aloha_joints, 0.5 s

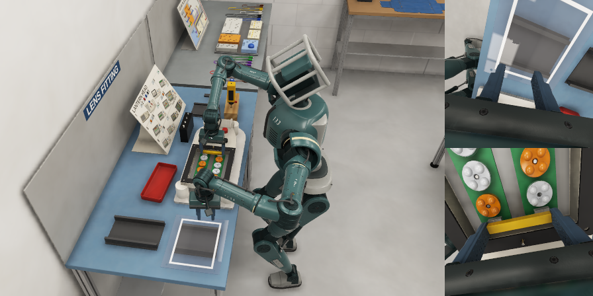R joints 107 18 -108 104 -77 74 0, 399 -21 97, 1 0 -100, 99 -13 1, 91. L joints 124 78 -114 104 99 -97 -65, 401 418 175, 1 -1 -100, 100 0 1, 41. Torso joints 377. Base. Camera 292 1318 1364, 3 -73 -68, -100 -3 -2
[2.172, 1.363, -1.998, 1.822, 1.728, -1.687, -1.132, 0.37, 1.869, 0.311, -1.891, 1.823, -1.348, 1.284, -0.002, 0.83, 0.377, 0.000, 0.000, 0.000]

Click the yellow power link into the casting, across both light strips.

[2.169, 1.359, -1.998, 1.818, 1.730, -1.685, -1.133, 0.37, 1.853, 0.306, -1.902, 1.816, -1.362, 1.274, -0.002, 0.74, 0.377, 0.000, 0.000, 0.000]
